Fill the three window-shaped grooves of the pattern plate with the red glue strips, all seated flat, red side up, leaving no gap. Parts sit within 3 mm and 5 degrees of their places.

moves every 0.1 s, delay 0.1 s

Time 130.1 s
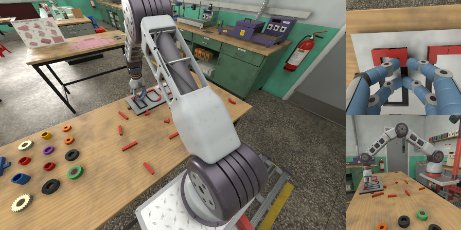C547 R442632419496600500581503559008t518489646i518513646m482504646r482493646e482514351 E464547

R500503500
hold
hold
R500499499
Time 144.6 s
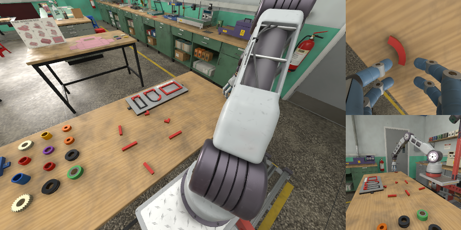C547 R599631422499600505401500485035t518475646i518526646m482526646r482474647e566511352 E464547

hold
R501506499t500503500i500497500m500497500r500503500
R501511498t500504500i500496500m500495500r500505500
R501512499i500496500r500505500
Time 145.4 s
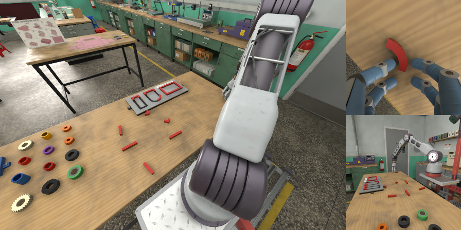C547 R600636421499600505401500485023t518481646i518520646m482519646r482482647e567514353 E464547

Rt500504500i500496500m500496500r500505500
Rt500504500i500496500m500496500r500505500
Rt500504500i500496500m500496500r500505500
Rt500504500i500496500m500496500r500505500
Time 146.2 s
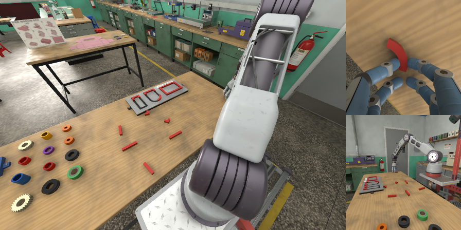C547 R600636421499600505401500485012t518487647i518515647m482510646r482493647e567514353 E464547

Rm500495500
Rt500503499i500495498m500496498r500505498
Rt500508497i500489496m500490495r500511494
Rt500502500i500497500m500497499r500502499
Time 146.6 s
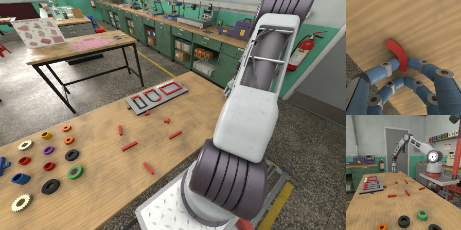C547 R600636421499600505401500485010t518488646i518513646m482507646r482495647e567514353 E464547

Rt500502499i500496499m500494498r500507497
R500499500t500506498i500489496m500488495r500513495
R500494500t500511495i500484492m500482491r500518490
R500487500i500485493r500518491
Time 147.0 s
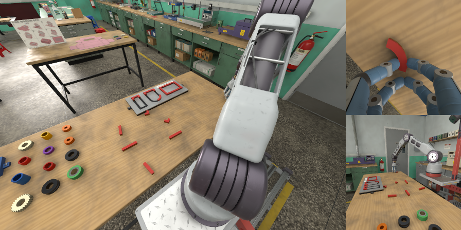C547 R600635421499600505401500485009t518488646i518512646m482507647r482496647e567513353 E464547

R500479500500499500500t500511495
R497475500
R485480500500497500500
R471489499499495500500
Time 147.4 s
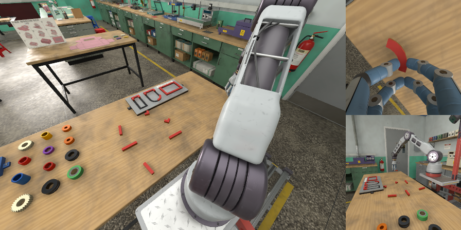C547 R597626421499600505402500482008t518488646i518512646m482507646r482496646e564508350 E464547

R455495498499492500500
R442498497499490500500
R435499497500489499500
R434500497500488499500
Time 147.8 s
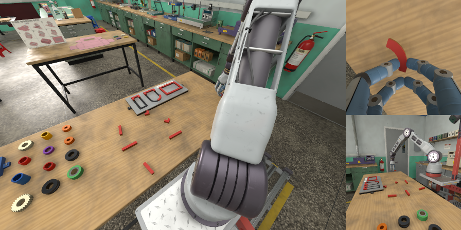C547 R574625420500600504405501469008t518488646i518512646m482507646r482496646e551501349 E464547

R434500497499488500500
R435500497499488500500
R435500497499489500500
R435499497499489500500
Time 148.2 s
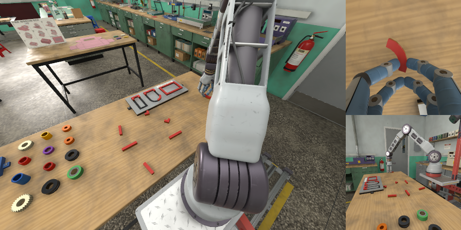C547 R545625419500600503412502453008t518488646i518512646m482507646r482496646e536497349 E464547

R435500497499488500500
R435500497499488500500
R434500498500488500500
R434500497500489500500
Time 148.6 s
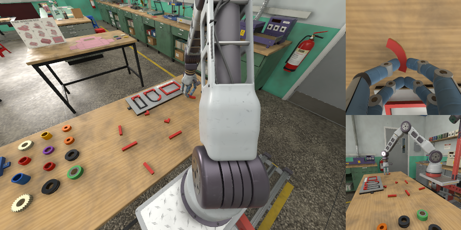C547 R517625418500600503422502438008t518488646i518512646m482507646r482496646e521496349 E464547

R435500497499489500500
R435500497499488500500
R435500497499488500500
R435500498499488501500
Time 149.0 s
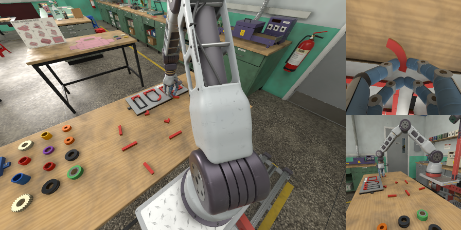C547 R488625417501600502434502425008t518488646i518512646m482507646r482496646e506499348 E464547

R436503498499489501500
R439505497499490500500
R452507497499491500500
R467507499500494500500
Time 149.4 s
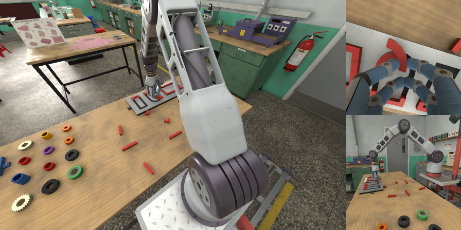C547 R463626416501600500446501416008t518488646i518512646m482507646r482496646e492504349 E464547

R483506500500497501500
R494503500
hold
hold
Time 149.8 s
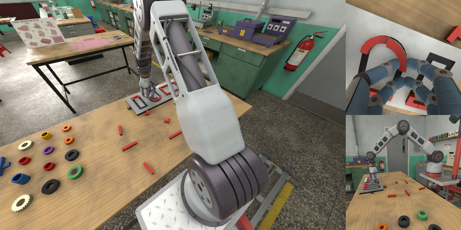C547 R458628416500600500448500414008t518488646i518512646m482507646r482496646e490506349 E464547

R500503500501500499500
R499506500502500498500
R499508499502500499500
R501507499
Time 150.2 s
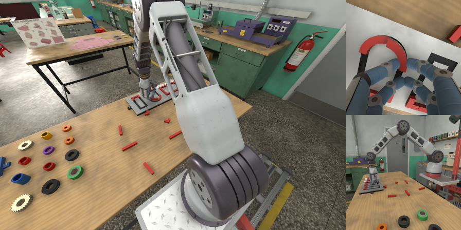C547 R458630416502600502448503414008t518488646i518512646m482507646r482496646e489507349 E464547

R501506500
R500505500
R500504500
R500503500
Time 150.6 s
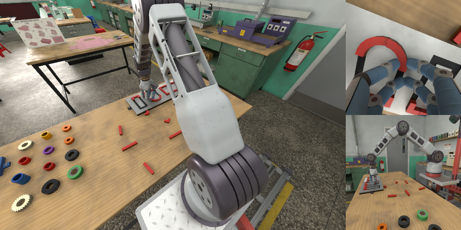C547 R458633416501600502448503414008t518488646i518512646m482507646r482496646e489508350 E464547

hold
hold
Rt500506498i500493497m500491496r500509496
R500501500t500501500i500499500m500499500r500501500
Rt500499500i500501500m500501500r500499500
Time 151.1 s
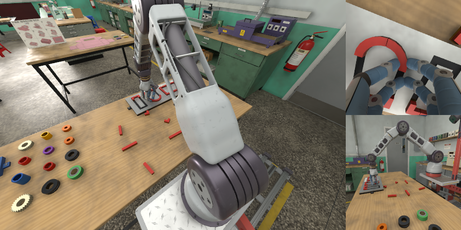C547 R458633416501600502448503414009t518488646i518513646m482507647r482495647e489508350 E464547

hold
Rt500499500m500501500r500499500
Rt500499500i500501500m500501500r500499500
R500499500t500495500i500505500m500505500r500495500
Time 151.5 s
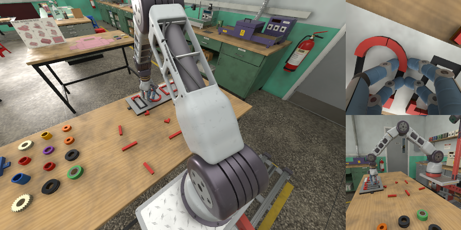C547 R458633416501600503448503414012t518486646i518514646m482508646r482494647e489508350 E464547

R500497500t500491500i500509500m500512500r500488500
R500493500t500489500i500512500m500515500r500483500
R500490500t500491500m500513500r500485500
R500487499t500496500i500505500r500490500
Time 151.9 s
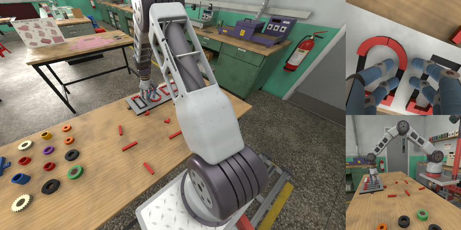C547 R458630416501600503448503414034t518475646i518525646m482522646r482480647e489507349 E464547

R501485497i500501500
R506487488500498500500t500501500i500499500
R513492478500496500500
R521497464499494501500
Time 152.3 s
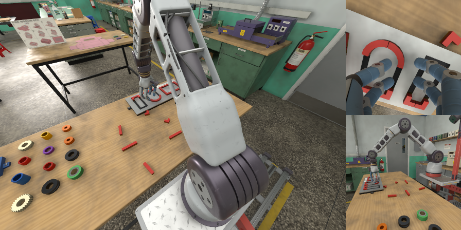C547 R461625411501600503451503413036t518474647i518526646m482525646r482475647e491501345 E464547

R526499453499493501500
R529499448499493501500
R530501447499492501500
R529504448499492501500
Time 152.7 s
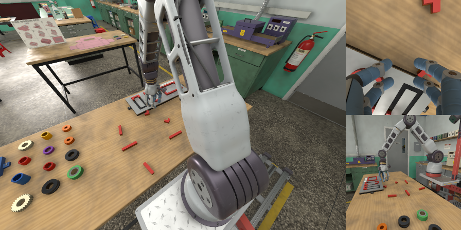C547 R473625389499600502461501408035t518474647i518525646m482525646r482475647e498489335 E464547

R527508451499493501500
R522512461499494501500
R515514473499496500500
R508511487
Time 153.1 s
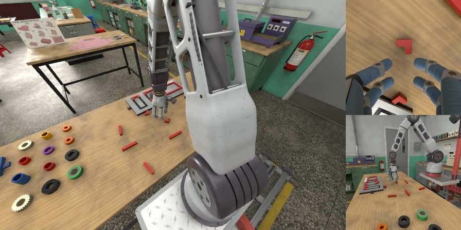C547 R482630372498600501469500405035t518474647i518525646m482525646r482475647e502485330 E464547

R503506496
hold
hold
hold
R500506499t500503500i500497500m500497500r500504500
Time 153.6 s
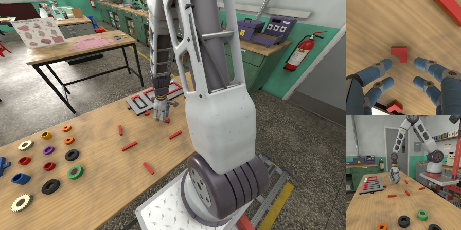C547 R483631371498600501469500405035t518474647i518525646m482525646r482475647e501485331 E464547

R500511499t500505500i500496500m500495500r500505500
R499512500i500496500r500505500
R500509500t500505500i500496500m500495500r500505500
R500505500t500505500i500496500m500495500r500505500
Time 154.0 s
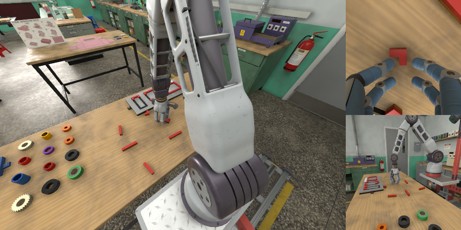C547 R483635371498600501469500405027t518479646i518522646m482521646r482479647e500488334 E464547

Rt500505500i500496500m500495500r500505500
Rt500505500i500496500m500495500r500505500
Rt500505500i500496500m500495500r500505500
Rt500505500i500496500m500495500r500505500
